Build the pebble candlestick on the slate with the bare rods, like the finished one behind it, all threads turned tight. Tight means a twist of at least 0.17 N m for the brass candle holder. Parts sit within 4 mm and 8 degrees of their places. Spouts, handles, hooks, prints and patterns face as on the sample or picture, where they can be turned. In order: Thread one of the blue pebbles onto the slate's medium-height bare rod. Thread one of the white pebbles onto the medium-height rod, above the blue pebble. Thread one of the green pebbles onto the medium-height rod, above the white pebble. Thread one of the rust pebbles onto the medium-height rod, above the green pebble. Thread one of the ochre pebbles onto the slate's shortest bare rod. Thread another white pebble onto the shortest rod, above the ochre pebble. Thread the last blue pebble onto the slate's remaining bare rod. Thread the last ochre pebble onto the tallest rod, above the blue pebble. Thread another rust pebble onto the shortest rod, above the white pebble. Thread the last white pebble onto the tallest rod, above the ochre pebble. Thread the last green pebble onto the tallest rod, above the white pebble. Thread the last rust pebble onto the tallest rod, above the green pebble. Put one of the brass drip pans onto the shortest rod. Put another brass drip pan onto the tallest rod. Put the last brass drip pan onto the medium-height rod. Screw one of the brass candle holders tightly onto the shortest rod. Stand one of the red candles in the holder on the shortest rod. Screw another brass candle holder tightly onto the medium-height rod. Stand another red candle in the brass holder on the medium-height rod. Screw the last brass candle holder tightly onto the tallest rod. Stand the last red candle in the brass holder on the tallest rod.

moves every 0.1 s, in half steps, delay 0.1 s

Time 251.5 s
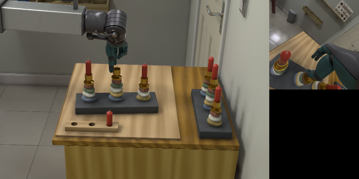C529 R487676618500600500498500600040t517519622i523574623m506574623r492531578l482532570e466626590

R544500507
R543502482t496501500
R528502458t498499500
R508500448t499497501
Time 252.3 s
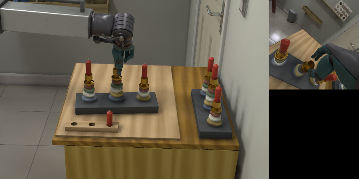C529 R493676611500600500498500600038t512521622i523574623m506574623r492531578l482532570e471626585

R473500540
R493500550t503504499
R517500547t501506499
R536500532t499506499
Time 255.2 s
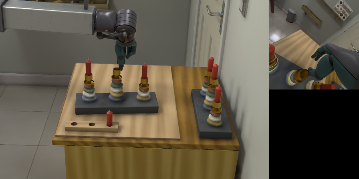C529 R495676619499600500498500600034t514524621i523574623m506574623r492531578l482532570e473626592

R486500453t501497500
R467500465t502497501
R457500492t503497501
R459500517
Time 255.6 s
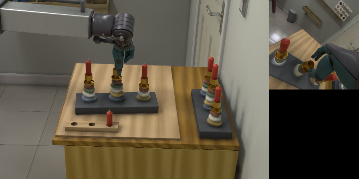C529 R491676610500600500498500600039t513520622i523574623m506574623r492531578l482532570e472626585

R473500540t503501500
R492500552t502504500
R517500547t500506500
R536500532
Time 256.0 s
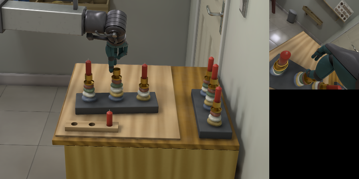C529 R487676618500600500499500600040t518518622i523574623m506574623r492531578l482532570e466626590

R546500505t497504500
R543502482
R527502460t498499499
R508500448t499497500
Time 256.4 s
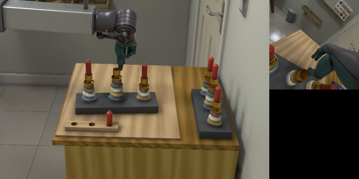C529 R495676619500600500498500600034t516525622i523574623m506574623r492531578l482532570e473626592

R484500454
R470500468t501496500
R473502476t502497500
R489502479t504499500
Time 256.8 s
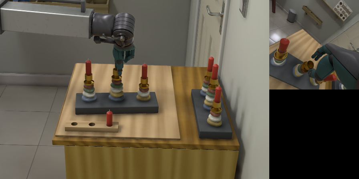C529 R492676610500600500498500600039t513520622i523574623m506574623r492531578l482532570e472626585

R499500486t502500500
R501500496t501501500
Rt500501500
hold
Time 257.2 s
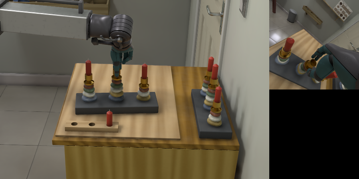C529 R491677608500600500499500600038t515521622i523574623m506574623r492531578l482532570e470626582

Rt500501500m500499500
R501502498t500504500i500497500m500496500
R501504498
Rt499504500i500497500m500496500
R500502500t499504500i500497500m500496500
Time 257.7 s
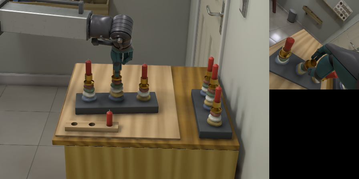C529 R491677608500600500498500600031t516524622i523571623m506570623r492531578l482532570e470627582

Rm500496500
Rt500504500i500498500m500496500
Rt500504500i500497500m500496500
R501500498500506500500t500499500m500496500
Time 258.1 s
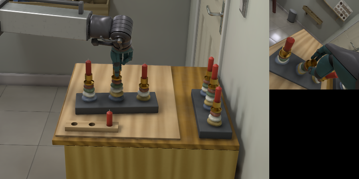C529 R491677608500600500498500600024t515528622i523568623m506566623r492531578l482532570e470627583

R500500500500538500500i500497500m500501500
R500500500500576500500i500497500
R498500499498596499500t501506499i500499500m500497499
R498500499498600499500t502517495i499495499m500491497r500499496l501500498
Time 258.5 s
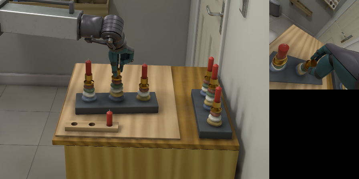C529 R491677608499600500533500594024t515527622i523566623m506566623r492531578l482532570e463627583

R500498500498602499500t503526490i499489497m500486495l501499496
R500498500498602499500t504527488i498487496m499485494r500499496l502499496
R500498500498600499500t504527489m499485494r500499496l502499496
R500498503500600497500i498487496r500499496l502500496
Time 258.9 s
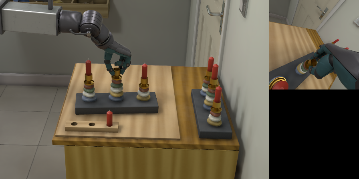C529 R491678608499600500587501549019t514530621i523565622m506563622r492530574l483531566e446627591

R502498501498602499500r500499496l501499496
R502498501498602499500r500499496l501499496
R503498503498602499500r500499496l500500497
R503498503498600499500t504527488i498488497r500499496l500500498
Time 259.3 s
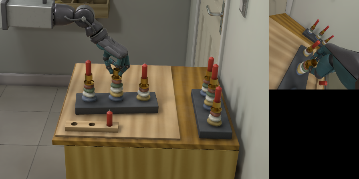C529 R491678608499600501598501479019t514530622i523565622m506563623r492529570l484530560e438627606

R503498503497600500500r500499496l500500498
R504498501497602500500
R504498501497602500500r500500497l500501499
R504498501497598500500
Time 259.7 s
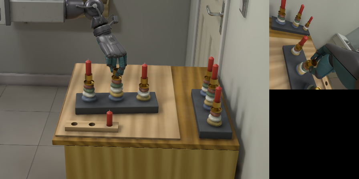C529 R491678608500600501560501420019t513530621i523565622m506563623r492528566l483530558e445627621

R504498501497572500500
R504498498499542502500t506527489r500501498
R504498498499518502500
hold
